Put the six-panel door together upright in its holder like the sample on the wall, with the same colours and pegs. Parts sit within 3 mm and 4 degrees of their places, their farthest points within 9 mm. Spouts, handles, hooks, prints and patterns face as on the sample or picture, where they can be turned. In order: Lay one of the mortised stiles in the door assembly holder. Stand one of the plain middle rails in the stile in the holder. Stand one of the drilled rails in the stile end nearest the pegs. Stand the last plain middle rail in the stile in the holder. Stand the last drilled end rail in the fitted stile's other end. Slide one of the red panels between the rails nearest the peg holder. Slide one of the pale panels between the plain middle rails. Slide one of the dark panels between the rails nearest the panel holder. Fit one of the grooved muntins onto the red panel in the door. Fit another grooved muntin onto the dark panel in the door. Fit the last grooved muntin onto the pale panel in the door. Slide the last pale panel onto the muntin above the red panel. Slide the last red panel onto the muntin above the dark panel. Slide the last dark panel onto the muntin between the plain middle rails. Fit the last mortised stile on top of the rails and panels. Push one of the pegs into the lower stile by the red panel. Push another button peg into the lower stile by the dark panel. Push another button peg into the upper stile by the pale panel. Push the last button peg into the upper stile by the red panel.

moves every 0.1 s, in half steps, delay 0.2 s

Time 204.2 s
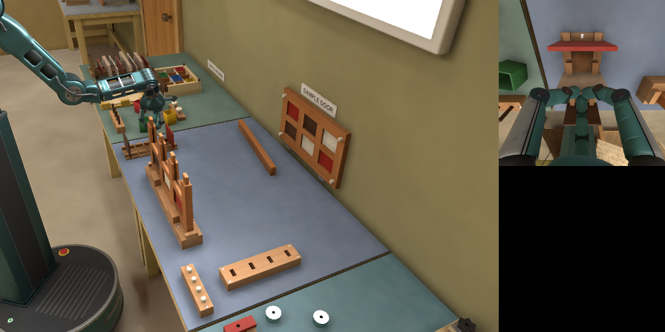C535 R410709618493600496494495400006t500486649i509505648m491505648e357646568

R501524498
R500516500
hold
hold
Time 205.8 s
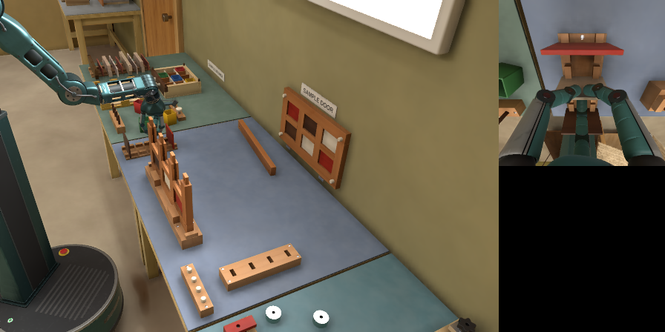C535 R410714618493600497494497400008t500490653i510506652m486508653e357646568

Rt500509495i487493493m515491492
Rt500518487i476486482m527484481
Rt500524482i470483474m534481473
R500496500
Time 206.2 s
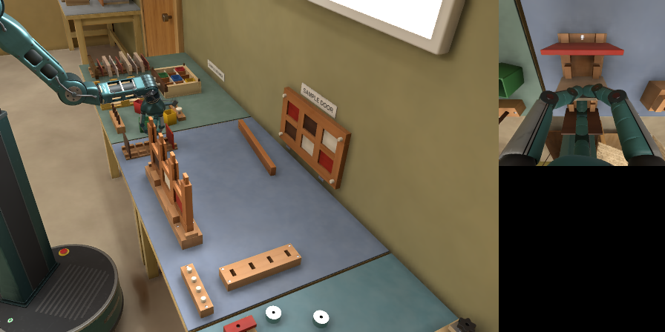C535 R410714618493600497494497400003t500493652i507504651m487507652e357646568

R500488500i473484476
R500476500
R500466500m532482474
R500468500
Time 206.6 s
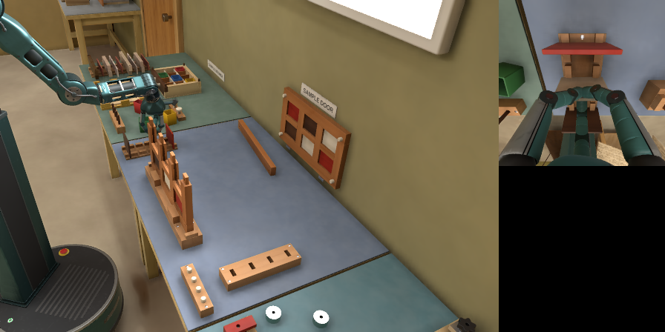C535 R410712618493600497494497400001t500495651i506503650m488507652e357646567

R501482498
hold
hold
R500500500
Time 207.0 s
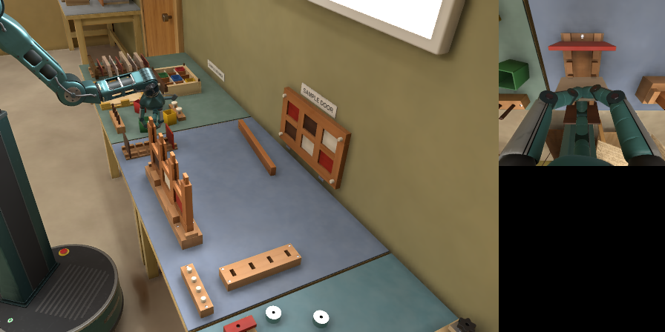C535 R410707618493600497494497400001t500495651i506503650m488507652e356646567

R501496498499498497500
R505490494497494492500
R513480484496486480500
R520468474493476470500
R526456462488466458500
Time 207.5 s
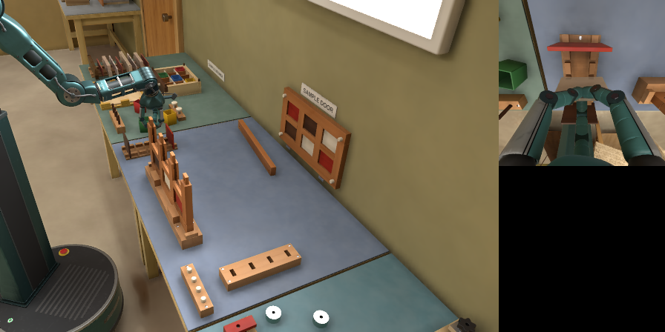C535 R411706617497600496496496400001t500495651i506503650m488507652e356647567

R534444454485460450500t500523484m532482474
R538438447481456444500m532482474
R541436445479456443500m532482474
R542434443475454443500m532482474
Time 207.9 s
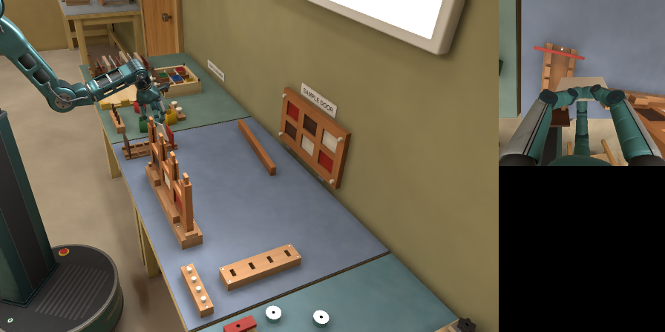C535 R418696609530595491518485403001t500495651i506503650m488507652e350651563

R544432444471456445500m532482474
R547432443468456448500m532482474
R547432441464458451500m532482474
R547432438461458453500m532482474
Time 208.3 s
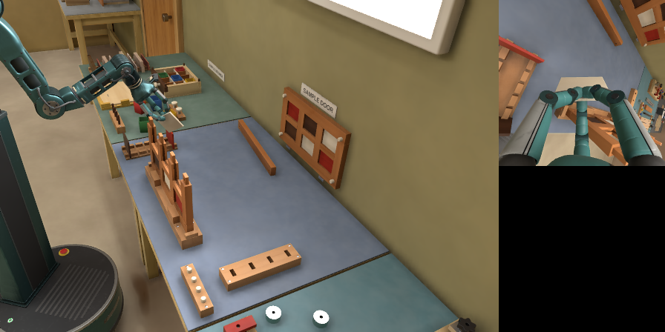C535 R427682597567574492536458417001t500495651i506503650m488507652e342654557

R546434436456460458500m532482474
R544438430452460462500m532482474
R543440423447462467500m532482474
R541448418445462472500m532482474
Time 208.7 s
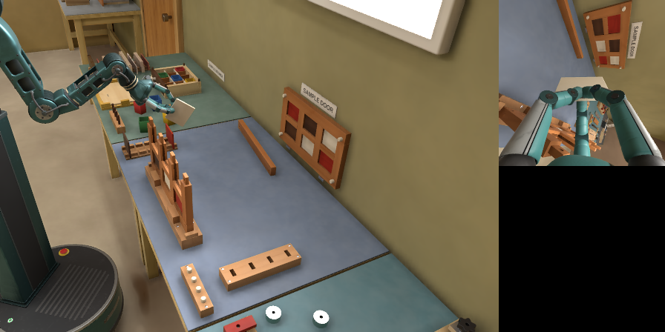C535 R437668584588547498539426446001t500495651i506503650m488507652e339656553

R538456411439464478500m532482474
R531466406436464486500m532482474
R527474402435466492500m532482474
R524482398433464500500m532482474
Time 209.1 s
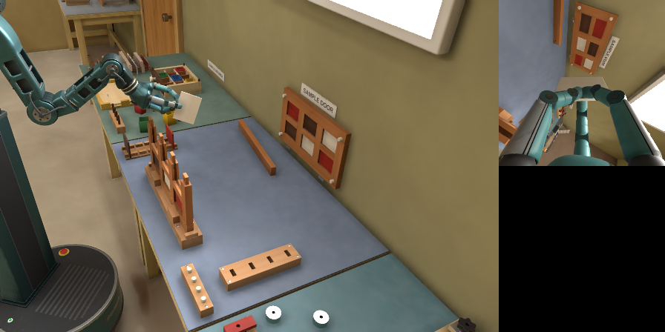C535 R445657567594532507533406490001t500495651i506503650m488507652e341655549

R522486397434464507500m532482474
R521488396436464517500m532482474
R519488400440464526500m532482474
R519484400443462534500m532482474
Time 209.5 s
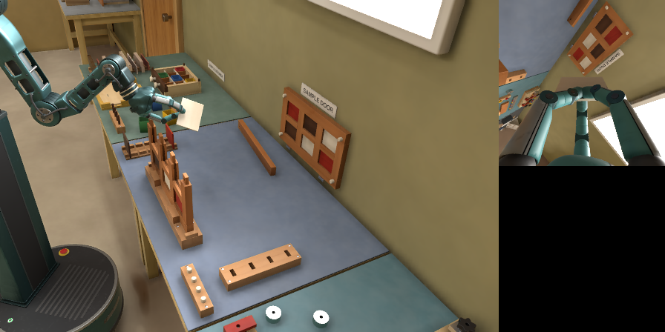C535 R450653546591539515530414541001t500495651i506503650m488507652e347654545

R517482403446462540500m532482474
R515480407453460546500m532482474
R513480412457460550500m532482474
R511478416462462553500m532482474
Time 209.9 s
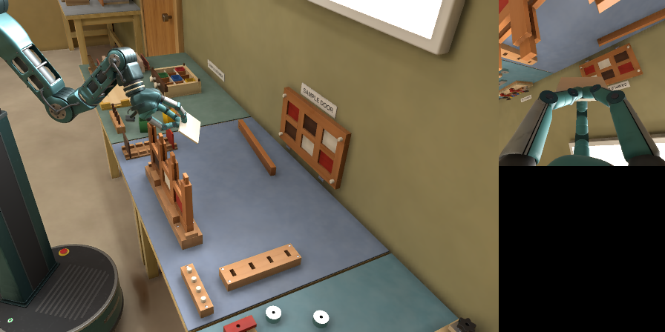C535 R453651525573566517531445578001t500495651i506503650m488507652e363646538

R509478420465462556500m532482474
R507480428470464556500m532482474
R505486437473468554500m532482474
R502496452478474547500m532482474
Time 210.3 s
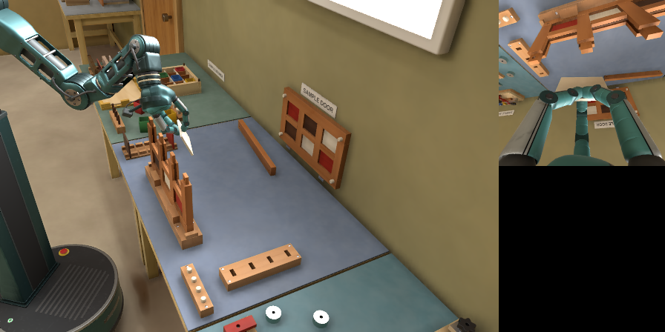C535 R454647507537592513521478595001t500495651i506503650m488507652e381630530

R501506467485482535500m532482474
R500512482492488521500m532482474
R499516493496496509500m532482474
R499516497m532482474
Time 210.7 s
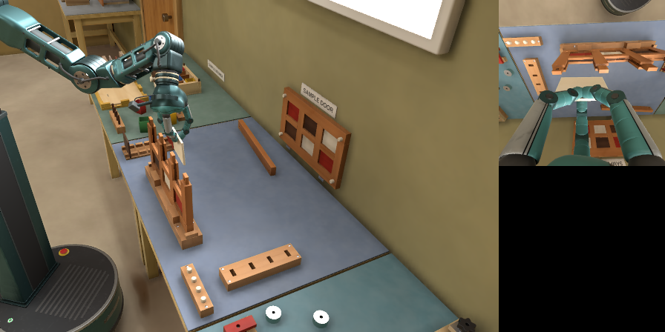C535 R454647498506600504509495599001t500495651i506503650m488507652e392615527

R500512500m532482474
R500506500m532482474
Rm532482474
Rm532482474
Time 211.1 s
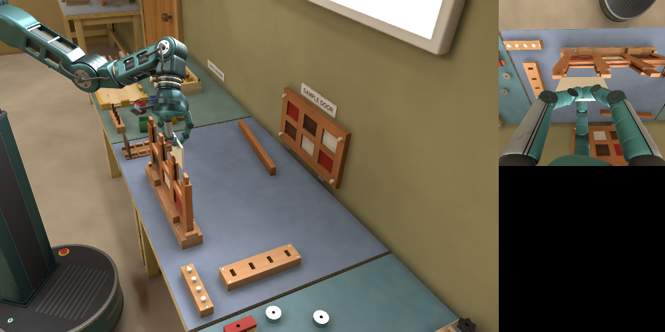C535 R453650497504600503508496600001t500495651i506503650m488507652e392614527

Rm532482474
Rm532482474
R499500502498500499500m532482474
R498500504495500497500m532482474
R497500505491498496500m532482474
R496500507489498495500m532482474
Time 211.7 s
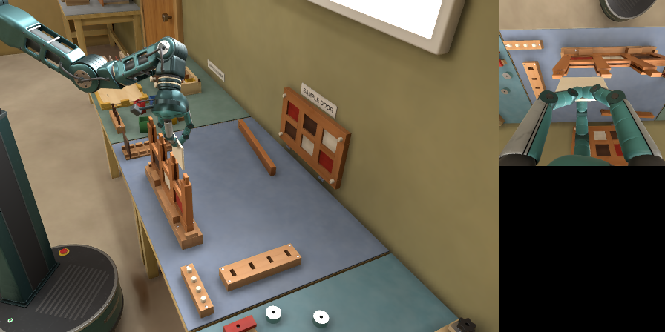C535 R453650497504600503508497600001t500495651i506503650m488507652e392615527

R496498507489500495500m532482474
R498500508489500495500m532482474
R498504504493500496500m532482474
R499510502496500498500m532482474
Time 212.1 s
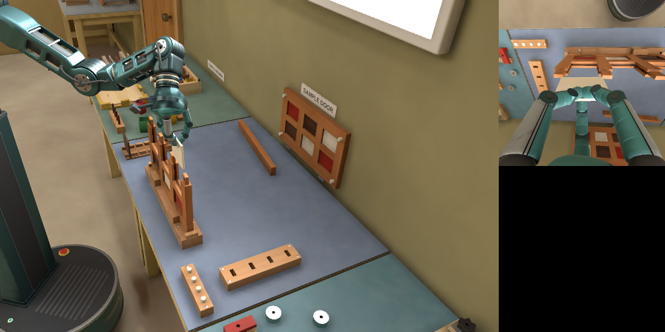C535 R453650498508600496508503600001t500495651i506503650m488507652e390619530

R500512500m532482474
R499512502m532482474
R498508504m532482474
R497504505m532482474
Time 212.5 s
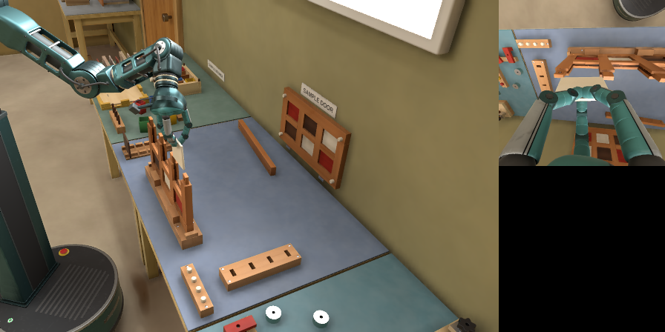C535 R453652499510599492508507599001t500495651i506503650m488507652e389621532

R499502502502500501500m532482474
R501504498507500504500m532482474
R503506495511500505500m532482474
R504506493511500505500m532482474
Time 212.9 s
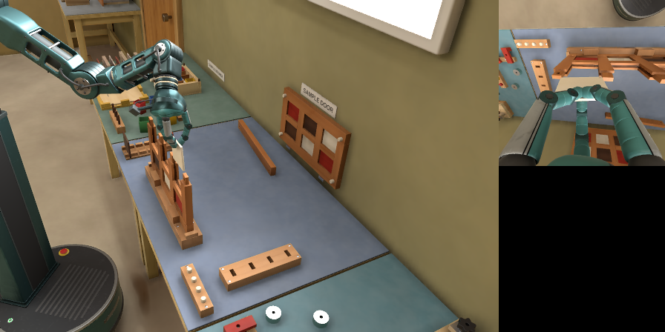C535 R453653499510599493508506599001t500495651i506503650m488507652e388622532

R503508490511500505500m532482474
R504510493509500504500m532482474
R503516495507500504500m532482474
R501526498m532482474
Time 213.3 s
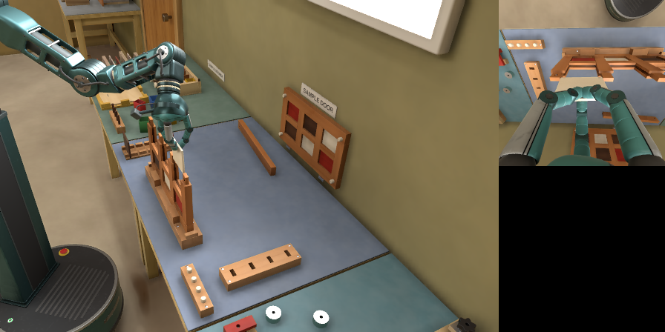C535 R453654498506600500508499600001t500495651i506503650m488507652e390618529

R500534500m532482474
R500540500m532482474
R500548500m532482474
R500556500m532482474
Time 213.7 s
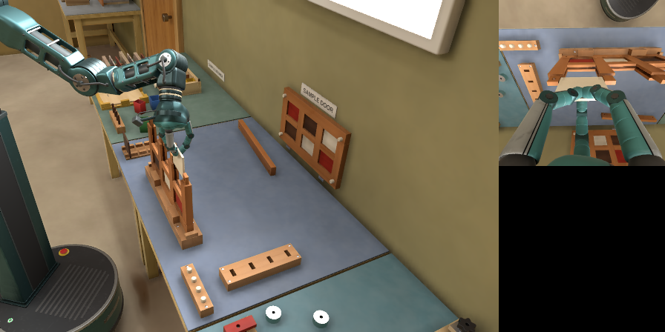C535 R453659498504600503508496600001t500495651i506503650m488507652e390618528

R499558502m532482474
R499554502500498500500m532482474
R499544502m532482474
R500532500m532482474
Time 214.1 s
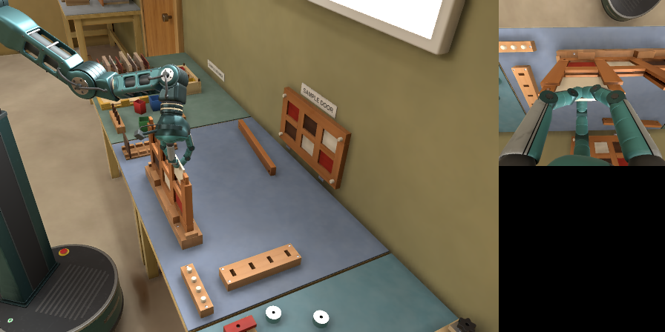C535 R453670498504600503508496600001t500495651i506503650m488507652e389620528

R500520500m532482474
Rm532482474
R497510501500500500500m532482474
Rm532482474
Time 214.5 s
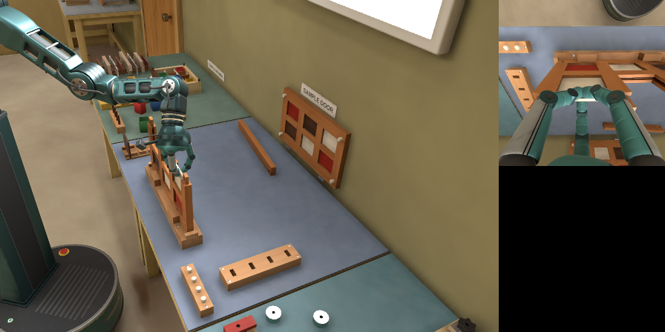C535 R454676498504600503507496600000t500495651i506503649m488507652e388621528

Rm532482474
Rm532482474
Rm532482474
R500508500t500512493i485491490m518490489
